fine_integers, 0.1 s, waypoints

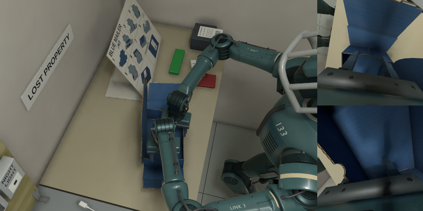R 446 -68 15, 0 0 -100, 100 4 0, 68. L 457 96 82, 2 -1 -100, 98 22 1, 65. Base. Camera 332 637 1150, 15 -58 -80, -97 -25 0
44600,-6816,1452,21726,22680,25,6753,45660,9567,8150,19503,24419,56,6531,0,0,0

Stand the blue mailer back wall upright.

44264,-7110,652,22103,22700,-614,7553,45526,9527,7345,19561,24592,-89,6559,36,8,-5
